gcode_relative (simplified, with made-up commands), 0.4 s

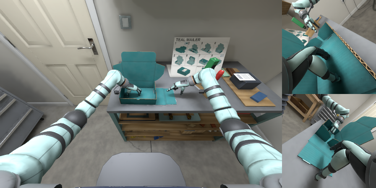R 533 -231 48, 3 17 -98, 19 97 17, 60, tips 13 -10 103, 13 88 104, 5 37 65. L 534 52 14, 2 0 -100, -14 99 -1, 65, tips 13 -1 105, 18 -78 105, 3 -78 105. Base. Head 0 46. Camera 113 0 544, 63 0 -78, 0 -100 0

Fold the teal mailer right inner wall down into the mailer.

T1 G91 G1 X0.0 Y-0.3 Z-3.1 A0.0 B0.0 C0.0 S44.8
T1 M100 (thumb) 0.0 12.6 -3.8
T1 M100 (index) -0.9 -10.2 -1.8
T1 M100 (middle) 0.0 0.7 -1.2
T2 G91 G1 X0.0 Y0.0 Z0.0 A0.0 B0.0 C0.0 S70.0
T2 M100 (middle) -0.1 -1.0 0.0
